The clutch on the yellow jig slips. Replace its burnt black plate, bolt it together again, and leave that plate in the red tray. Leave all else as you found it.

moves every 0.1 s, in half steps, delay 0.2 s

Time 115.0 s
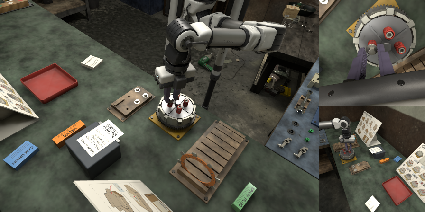C547 R518627372500600501596500527021e597585410

R500500500500576500500e498480505
R500498500499532498500
hold
hold
hold
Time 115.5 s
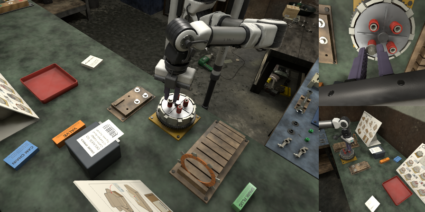C547 R518627372500600500592500462012e597583411

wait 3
R500500500500452500500
R500500500500404500500
R500500500500380500500
R500500500500380500500
R500500500500378500500e499476509
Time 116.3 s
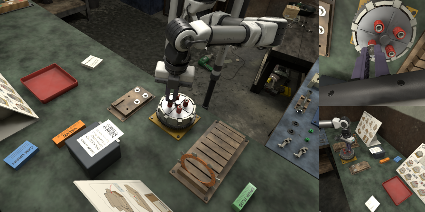C547 R518627372500600500600500493011e597581412

R500500500500378500500e499492503
R500500500500378500500
R500500500500378500500e500502500
R500500500500378500500
R500500500500378500500e501508497
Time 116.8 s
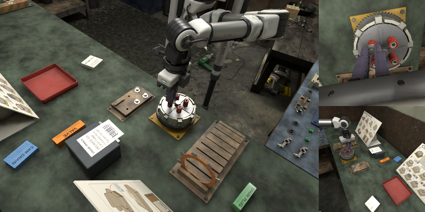C547 R518627372500600500552500585011e597575414

R500500500500378500500
R500500500500378500500e501506497
R500500500500378500500e502502499
R500500500500380500500e501508497
R500500500500380500500e500502500
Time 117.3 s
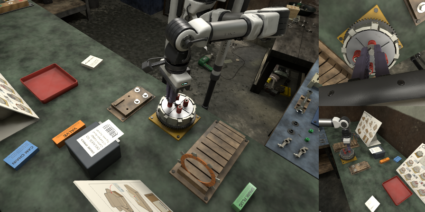C547 R518626372500600500449500586011e597575414

R500500500500378500500e501498502
R500500500500378500500e503500501
R500500500500378500500
R500500500500378500500e502504499
R500500500500378500500
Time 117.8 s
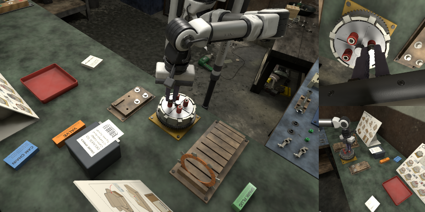C547 R518626372500600500400500495011e597576414

R500500500500378500500e501506497
R500500500500378500500e502502499
R498500501500378500500
R498500501500386500510
R498500501500424500500
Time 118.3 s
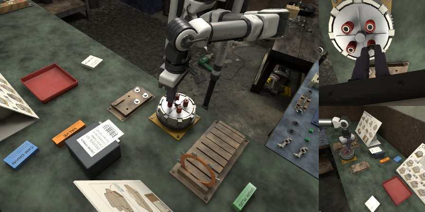C547 R518626372500600500458500409011e597575414

R500500500501468502500
R500500500501492502500
hold
R500500500
hold
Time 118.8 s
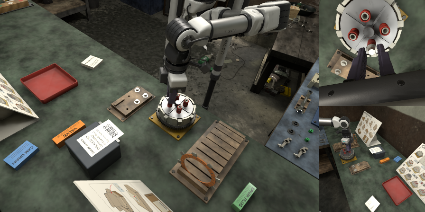C547 R518626372500600500514500401021e596571416

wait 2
R500500500500548500500
R500500500500596500500
R500502500500620500500
R500500500498622501500e504544483
R500500500500622500500
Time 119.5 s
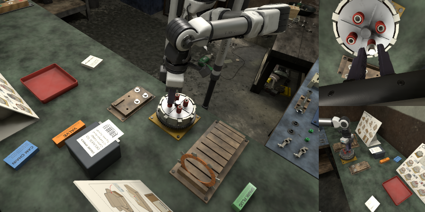C547 R518626372500600501481501402021e597573415

R500500500500622500500
R500500500498622501500
R500500500498622501500
R500500500499622498500e499504498
R500502500499622498500
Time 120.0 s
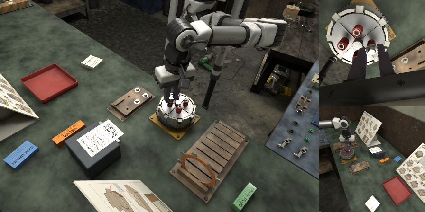C547 R518626372500600501404500471021e597583411

R500500500500620500500e502506499
R500500500501620502500e501496502
R502500499500622500500
R500500500500622500500e501496502
R500502500500622500500e501496502
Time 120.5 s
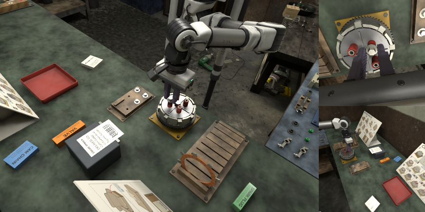C547 R518627372500600500430500571021e597585410

R500498500500622500500
R500500500500622500500e500500500
R500500500500622500500e501496502
R500500500500622500500e499504498
R500500500500622500500e501496502
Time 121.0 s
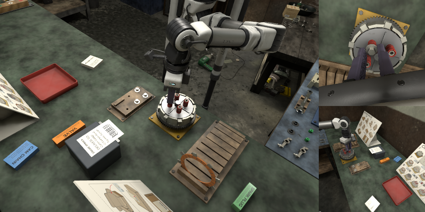C547 R518627372500600501531499595021e597585410

R500500500500620500500
R500498500500620500500e499504498
R500502500500622500500e501496502
R500500500498614501479
R501500502500576500500
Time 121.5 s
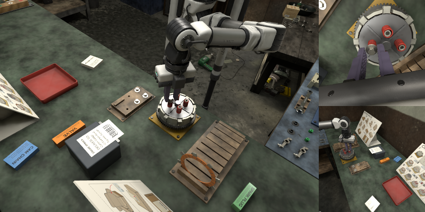C547 R518626372500600501598500518021e597586410

R500500500500532500500
R499500498500508500500
hold
hold
hold
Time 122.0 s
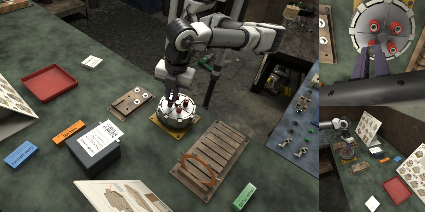C547 R518627372500600501592500462011e597586410

hold
R500500500500452500500
R500500500500402500500
R500500500500380500500
R500500500500380500500e499458515
R500500500500378500500
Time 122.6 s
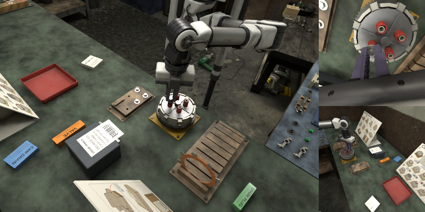C547 R518627372500600500600500505011e597584411

R500500500500378500500
R500500500500378500500e499490503
R500500500502378499500
R500500500502378499500e499504498
R500500500500378500500e500502500
